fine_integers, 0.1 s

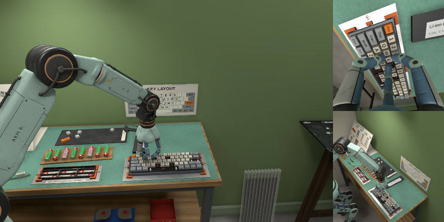R 394 -329 50, 0 0 -100, 82 -57 0, 18, tips 0 -16 147, 14 9 147, -15 9 147. Base. Camera -372 -505 716, 86 11 -50, 14 -99 1
39437,-32879,5019,-27800,-14549,5,1785,0,-1641,14678,1427,859,14702,-1539,877,14656,0,0,0

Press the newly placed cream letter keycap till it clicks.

39479,-33010,5226,-27800,-14546,7,930,0,-1156,14675,932,562,14697,-1144,680,14653,-4,2,0
